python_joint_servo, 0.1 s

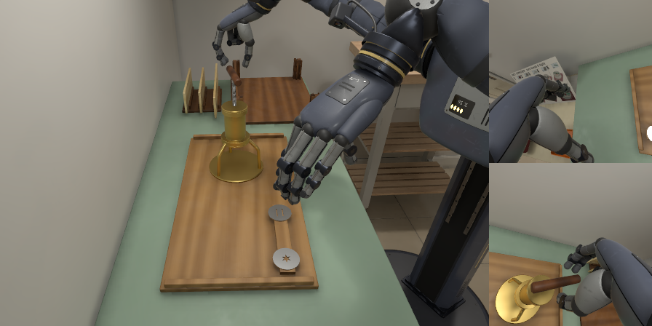R joints 140 66 -117 111 77 -103 88, 483 -401 331, 0 0 -100, 59 -81 0, 39, tips 14 20 124, 24 73 125, 6 75 125, -10 41 63, -21 39 58. L joints 100 21 -70 86 64 -97 59, 609 57 341, 0 0 -100, -100 0 0, 96, tips 15 12 123, 21 -106 124, 4 -106 125, -13 -107 122, -28 -104 102. Torso joints 648. Base. Camera 881 333 622, -41 -71 -58, -86 51 -1
right.servo_j([2.440, 1.152, -2.040, 1.943, 1.339, -1.798, 1.544])
right.gripper.move(0.039)
right.move_thumb(0.014, 0.020, 0.124)
right.move_index(0.024, 0.073, 0.125)
right.move_middle(0.006, 0.075, 0.125)
right.move_ring(-0.010, 0.041, 0.063)
right.move_little(-0.021, 0.039, 0.058)
left.servo_j([1.742, 0.368, -1.223, 1.494, 1.116, -1.687, 1.022])
left.gripper.move(0.096)
left.move_thumb(0.015, 0.012, 0.123)
left.move_index(0.021, -0.106, 0.124)
left.move_middle(0.004, -0.106, 0.125)
left.move_ring(-0.013, -0.107, 0.122)
left.move_little(-0.028, -0.104, 0.102)
torso.move(0.648)
base.move(0.000, 0.000, 0.000)

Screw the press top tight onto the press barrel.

right.servo_j([2.506, 1.241, -1.975, 2.060, 1.389, -1.814, 1.403])
right.gripper.move(0.067)
right.move_thumb(0.015, 0.005, 0.124)
right.move_index(0.024, 0.088, 0.125)
right.move_middle(0.006, 0.089, 0.125)
right.move_ring(-0.010, 0.041, 0.065)
left.servo_j([1.742, 0.367, -1.223, 1.496, 1.116, -1.688, 1.024])
